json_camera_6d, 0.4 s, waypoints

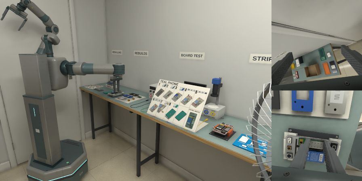R -208 4 1777, 0 97 26, -74 17 -65, 36. L -1135 -602 1484, -67 71 24, 69 46 56, 128. Base. Camera 1345, 0 -97 -26
{"right": {"position": [-0.208, 0.004, 1.777], "rotation": [0.671, 0.196, -0.715, -0.742, 0.172, -0.649], "gripper": 0.036}, "left": {"position": [-1.135, -0.602, 1.484], "rotation": [-0.286, -0.539, 0.792, 0.688, 0.459, 0.562], "gripper": 0.128}, "base": [0.000, 0.000, 0.000]}

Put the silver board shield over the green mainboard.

{"right": {"position": [-0.209, 0.013, 1.779], "rotation": [0.671, 0.196, -0.715, -0.741, 0.171, -0.649], "gripper": 0.032}, "left": {"position": [-1.135, -0.602, 1.484], "rotation": [-0.286, -0.539, 0.792, 0.689, 0.459, 0.561], "gripper": 0.128}, "base": [0.000, 0.000, 0.000]}
